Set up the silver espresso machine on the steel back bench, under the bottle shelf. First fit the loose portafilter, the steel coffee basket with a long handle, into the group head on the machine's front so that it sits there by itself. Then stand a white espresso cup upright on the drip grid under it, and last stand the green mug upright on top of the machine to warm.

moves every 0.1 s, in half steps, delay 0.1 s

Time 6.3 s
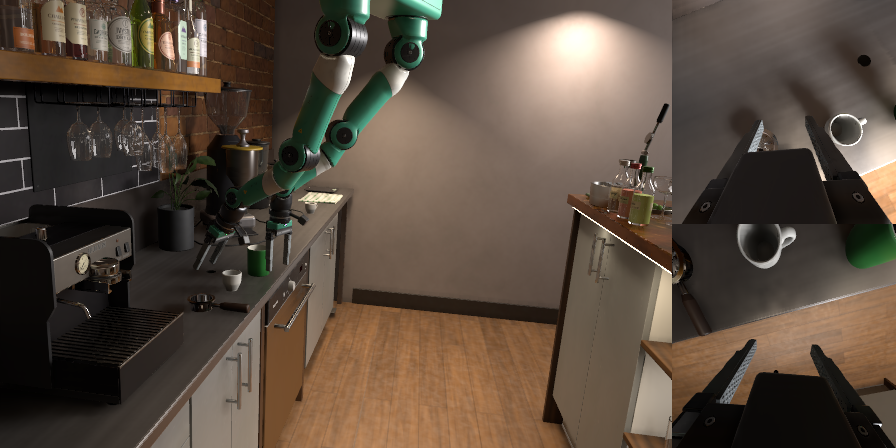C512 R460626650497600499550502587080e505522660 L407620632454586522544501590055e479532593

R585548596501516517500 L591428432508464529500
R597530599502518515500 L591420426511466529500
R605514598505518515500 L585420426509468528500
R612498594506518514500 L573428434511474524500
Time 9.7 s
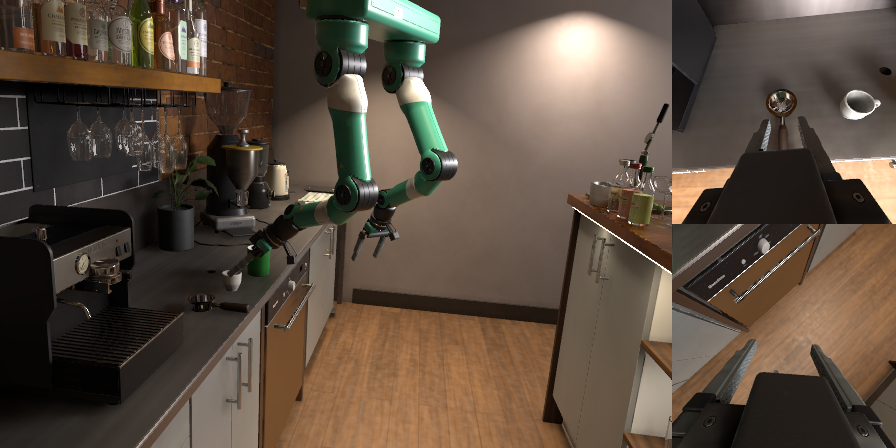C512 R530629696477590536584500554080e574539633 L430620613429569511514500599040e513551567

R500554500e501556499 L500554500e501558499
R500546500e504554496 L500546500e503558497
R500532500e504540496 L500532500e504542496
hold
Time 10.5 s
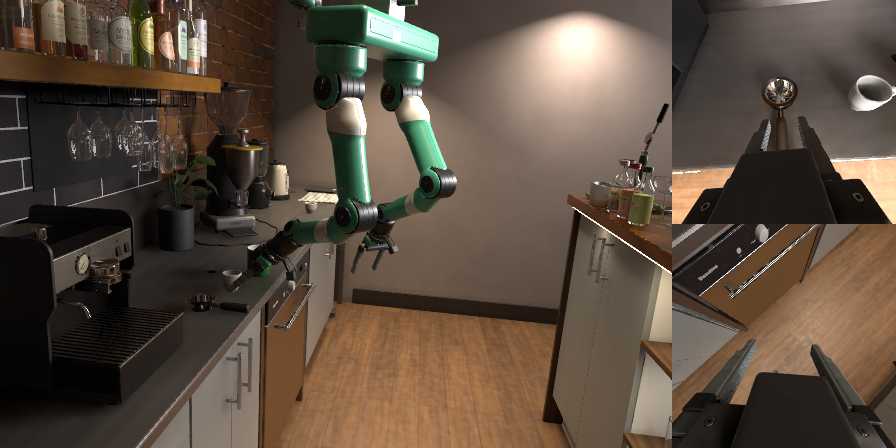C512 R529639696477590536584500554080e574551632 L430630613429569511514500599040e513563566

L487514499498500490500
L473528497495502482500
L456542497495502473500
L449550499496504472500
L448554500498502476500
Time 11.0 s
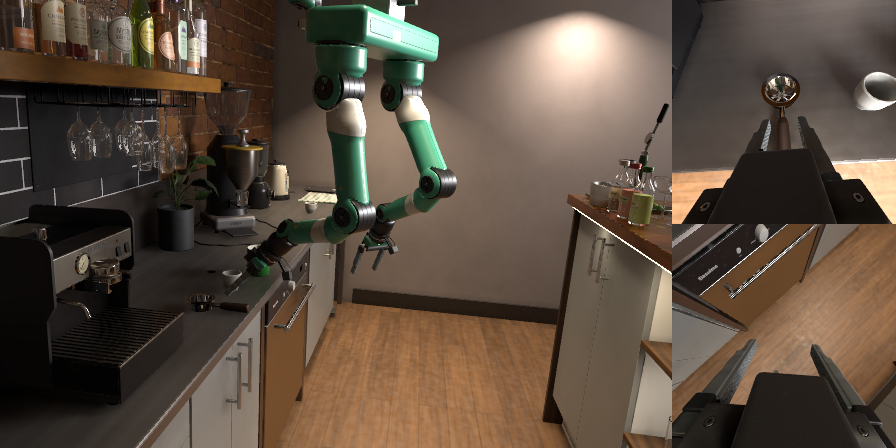C512 R530639696477590536584500554080e574551632 L427633613434574510515500599040e512564571

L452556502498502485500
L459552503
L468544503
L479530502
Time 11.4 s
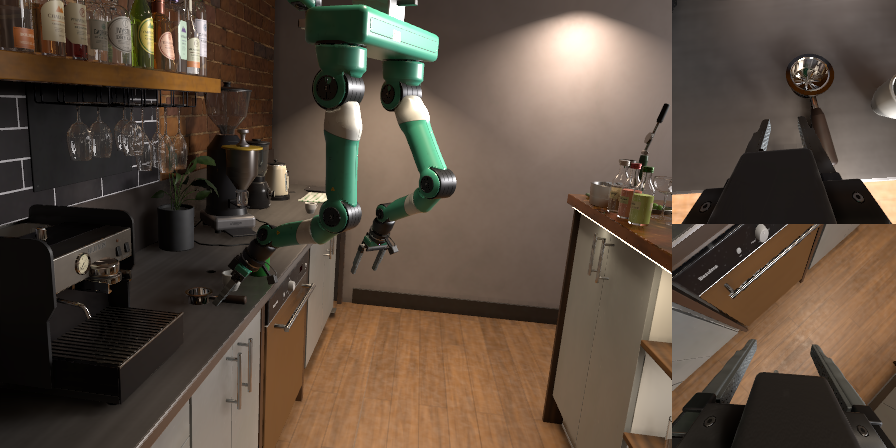C512 R529639696477590536584500554080e574551632 L420642613442581509516500599040e503566579

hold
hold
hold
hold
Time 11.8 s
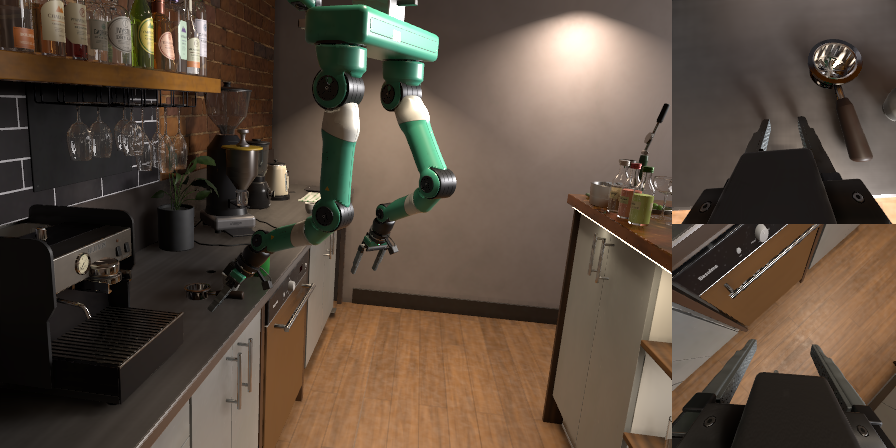C512 R530640696477590536584500554080e574551632 L417645613442581509516500599040e500566581

hold
L500490500500494503500
L500476497499488507500
L501460493499480513500
L502448489501474517500
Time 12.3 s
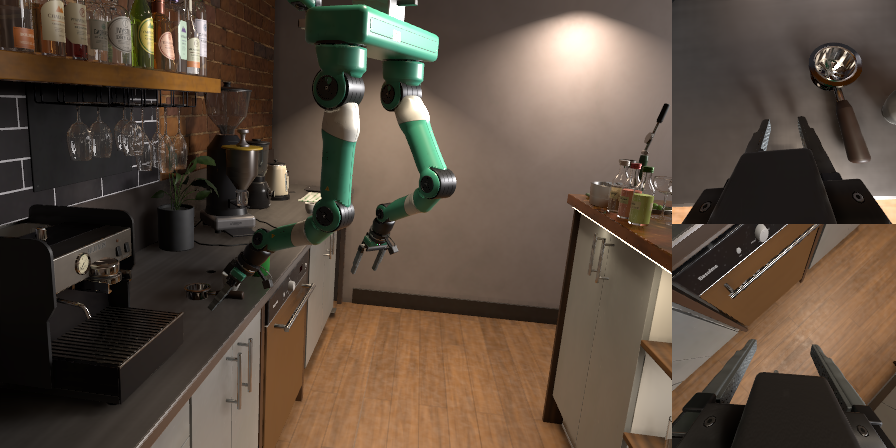C512 R529640696477590536584500554080e574551632 L417644613440580507513501599040e500566581

L502440486501470520500
L502438486502470521500
L502446489501472520500
L501456490501478517500
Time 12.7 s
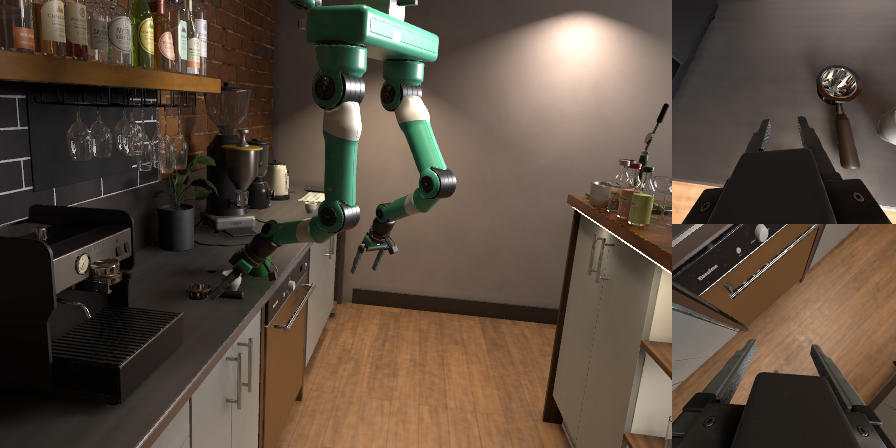C512 R530640696477590536584500554080e574551632 L418634611432573497496501600040e504565578

L501472493500486511500
hold
hold
hold
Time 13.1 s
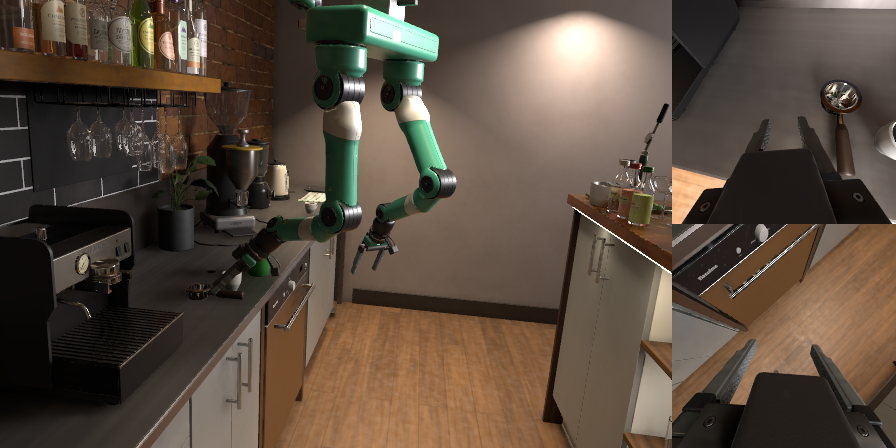C512 R530640696477590536584500554080e574551632 L418630610429570493490500599040e504565577

hold
B500500499
B501497489
B503492472
B506486454
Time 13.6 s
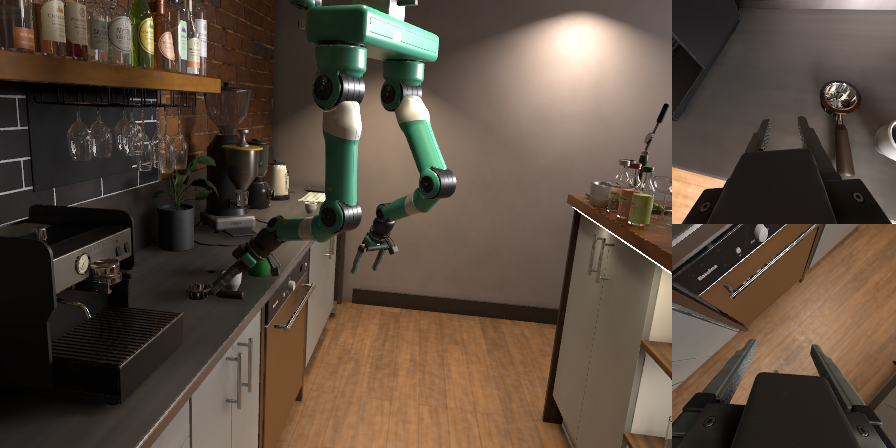C512 R531640696477590537585500552080e574551632 L418630612428570494492500600040e503565579

B507484446
B506485450
B504489464
R501500499 B502495483
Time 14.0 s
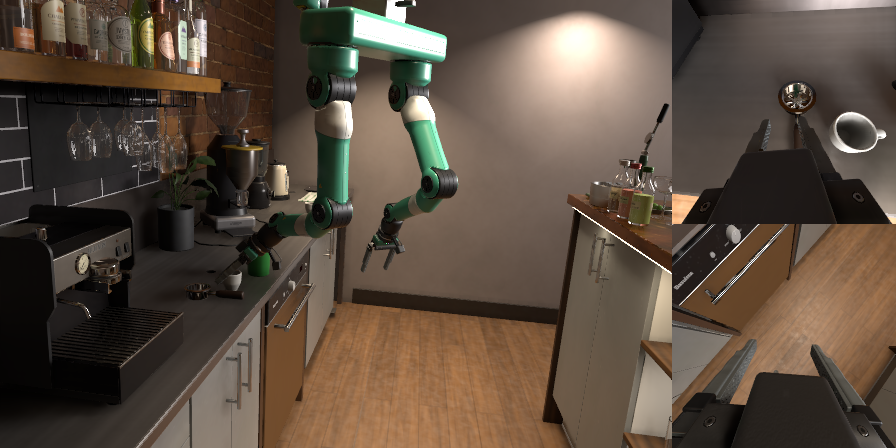C512 R542639701483590540592500540080e576551631 L418630634428570504506500600040e498565588

hold
hold
hold
hold
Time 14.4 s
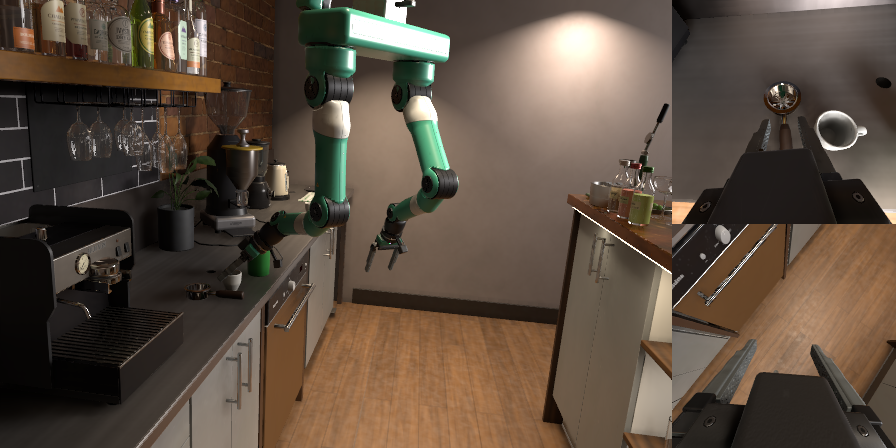C512 R543640702483590540592500538080e575551631 L418630636428570505507500600040e497565589

hold
L494512500500500492500
L487526502499500483500
L479540502498500473500
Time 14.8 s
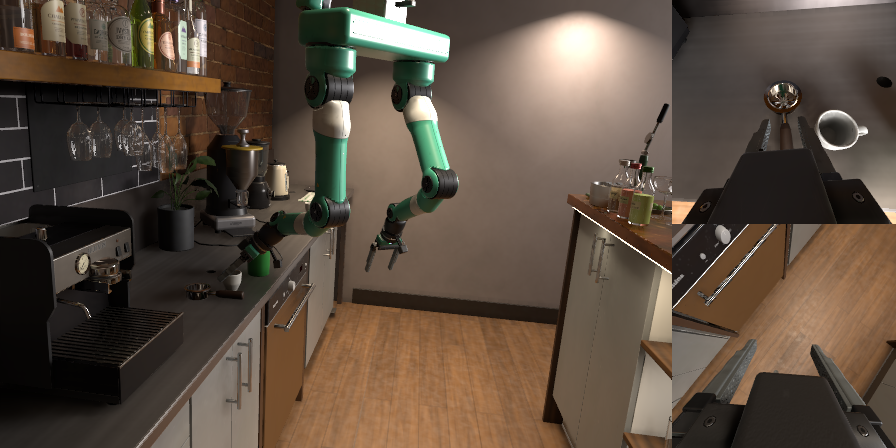C512 R543639702483590540592500539080e575551631 L418631636430571505507500600040e497565589

L473548502498500470500
L469554501498500476500
L465556503
L465552503
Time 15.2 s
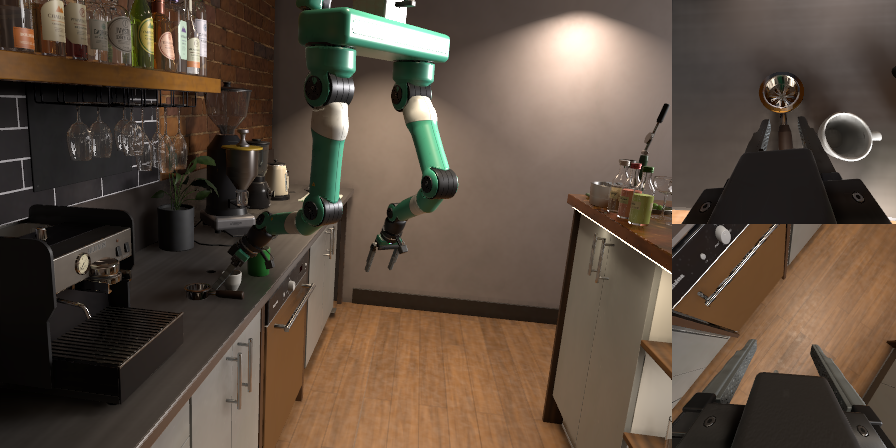C512 R543639702483590540592500539080e575551631 L413639636440580504507500600040e491566596

L469544501500500497500
L477528501
hold
hold
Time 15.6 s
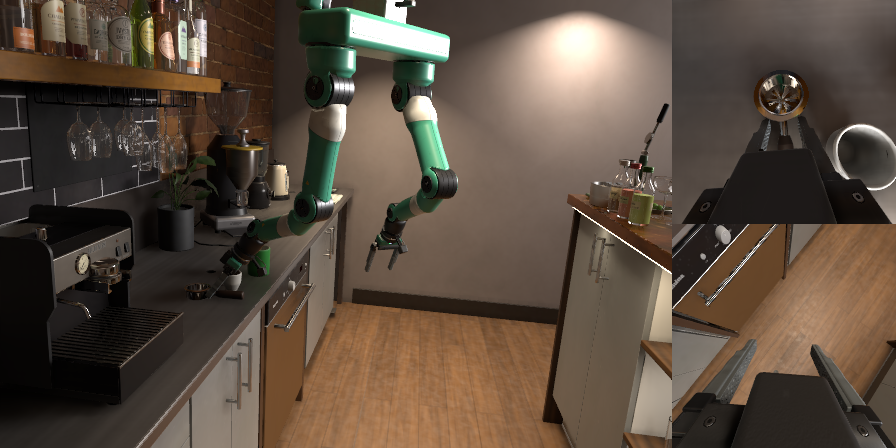C512 R543639702483590540592500539080e575551631 L409645637441581504507500600040e486565600

hold
hold
hold
L501500501500500500460
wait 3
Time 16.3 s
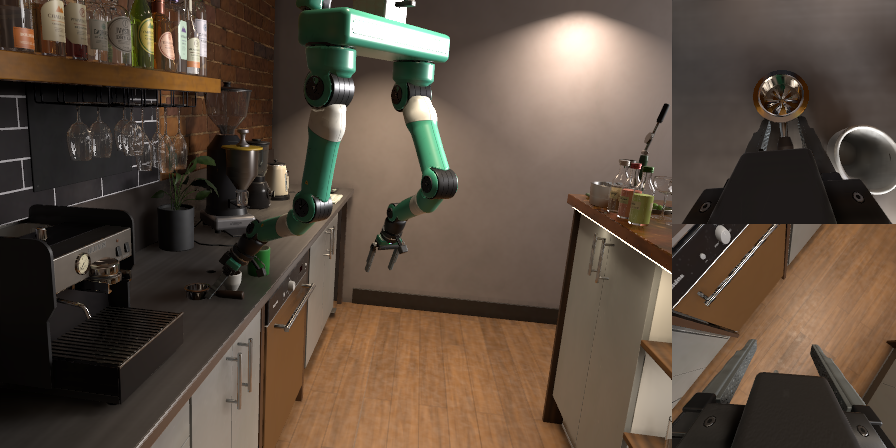C512 R543639702483590540592500538080e575551631 L409645637441581504507500600032e486565600

hold
hold
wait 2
L499490499
L500472500
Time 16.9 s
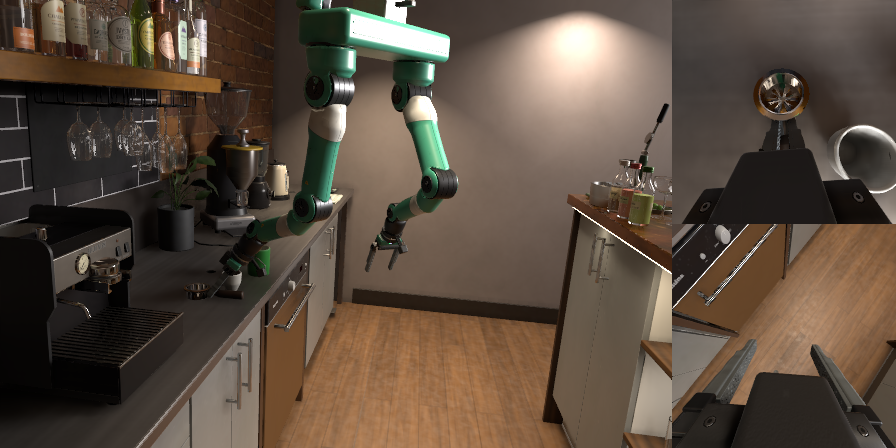C512 R543639702483590540592500538080e575551631 L409645637442581504507500600010e486565600

L501456496499500504500
L508448488498500511500
L516448474494498521500
L521450457491496533500
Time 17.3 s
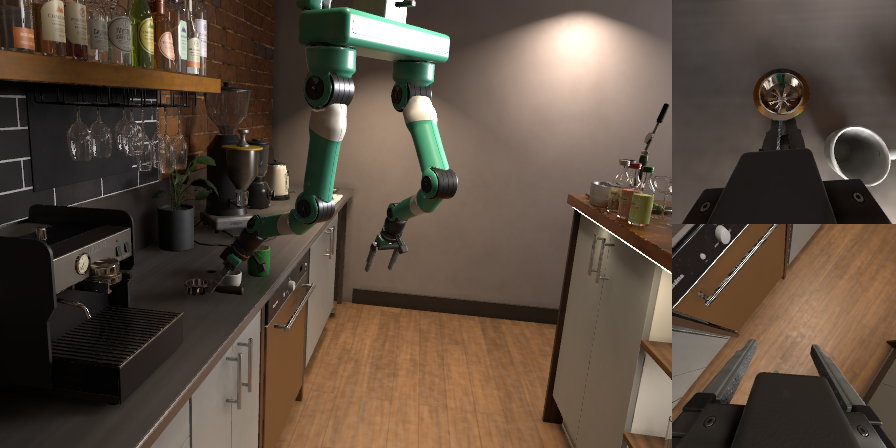C512 R543639702483590540592500538080e575551631 L410640636440580504507501600010e490566597

L522450441492498544500
L520448429495500550500
L521448413498504552500
L526450399500508550500
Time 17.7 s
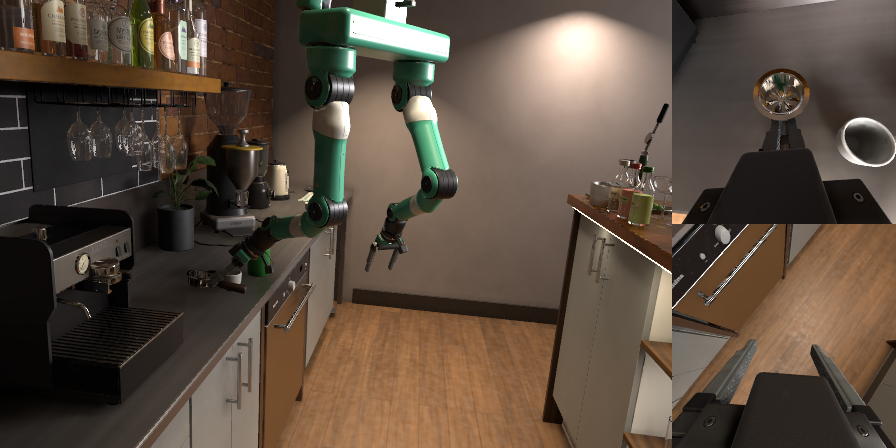C512 R543639702483590540592500538080e575551631 L413633628426568500505506600010e497565590

L537462387501510540500
L550482382501508525500
L557500386502504510500
L554514398506498497500
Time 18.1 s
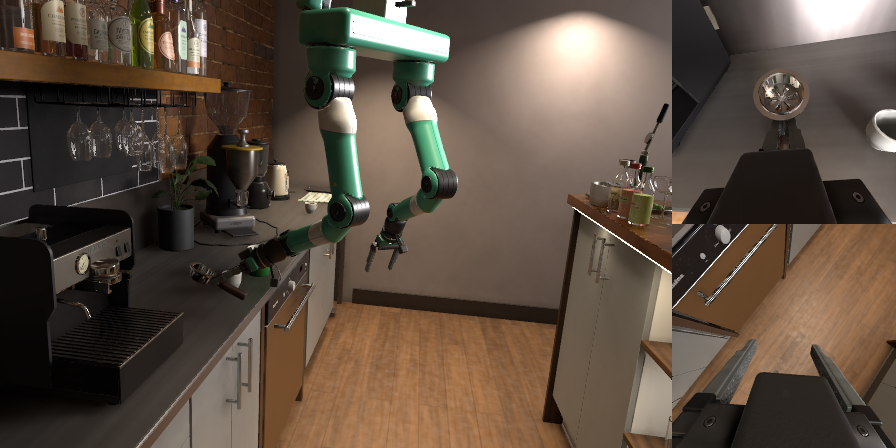C512 R543639702483590540592500538080e575551631 L418627610413548504508507599010e516561580

L542516414508494491500
L522508427512492490500
L496492434512494492500
L475476430513498498500
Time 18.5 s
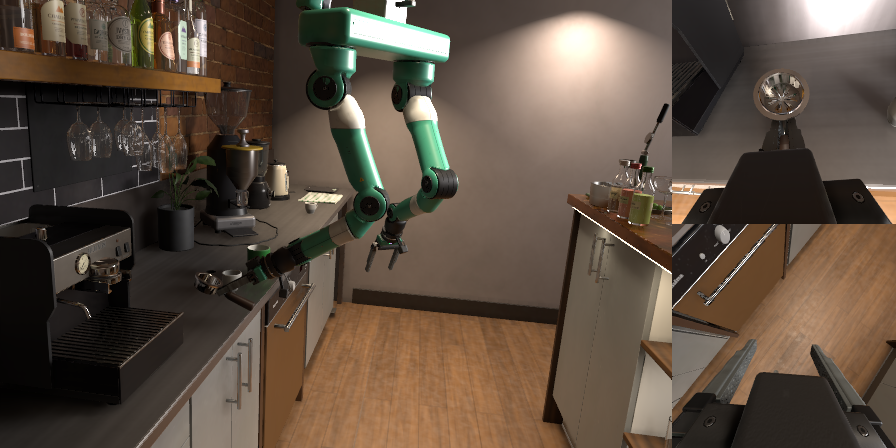C512 R543639702483590540592500538080e575551631 L424629598414551504507503600010e525559591

L458462419508502500500
L454452400506508500500
L461448381501512496500
L477452364497516489500
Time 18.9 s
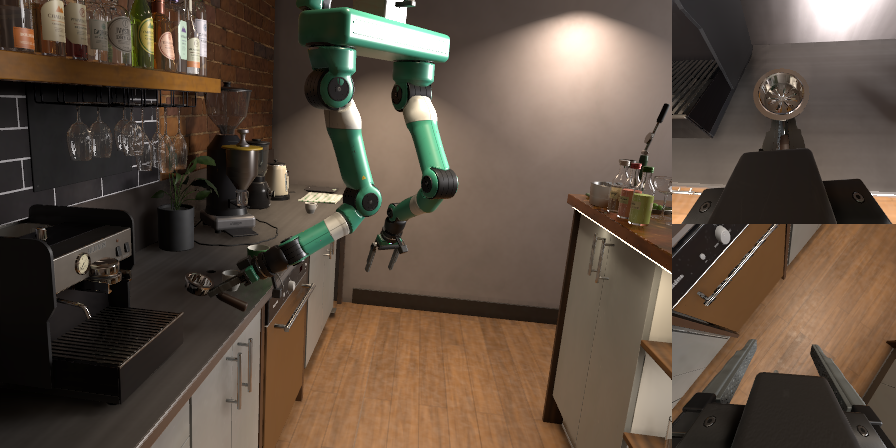C512 R543639702483590540592500539080e575551631 L418624585415552509509497600010e513562609

L494458354494516480500
L508464348491514472500
L515464347492510468500
L516462345490506466500
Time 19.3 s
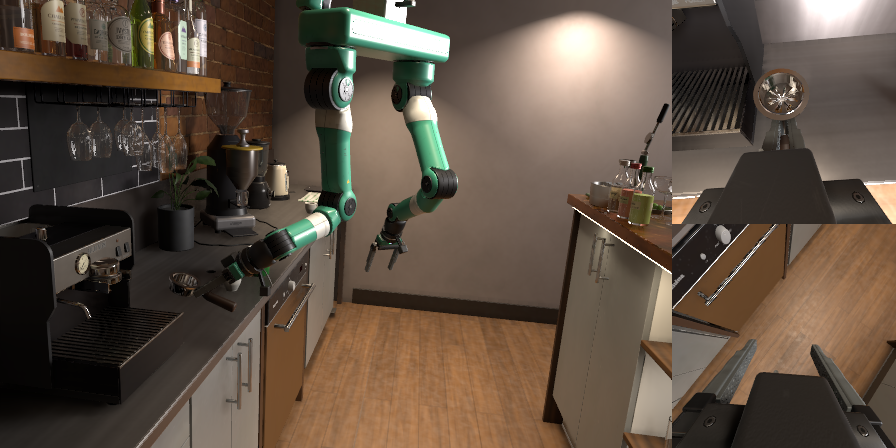C512 R543639702483590540592500539080e575551631 L417618564422561514517499599010e498565601

L512458347490502469500
L503450350492498473500
L496446352492496476500
L489442356494494480500
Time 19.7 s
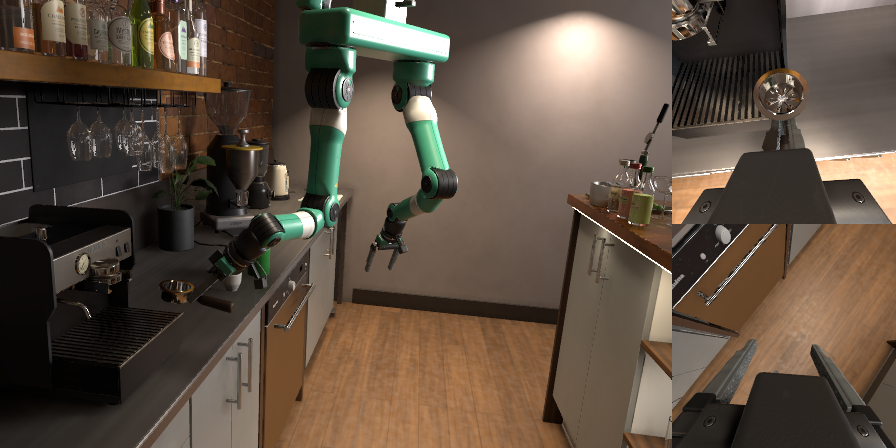C512 R543639702483590540592500539080e575551631 L419612541434574512519500598010e488565583

L488444366495494485500
L492450386500494489500
L496460411500494492500
L497474445
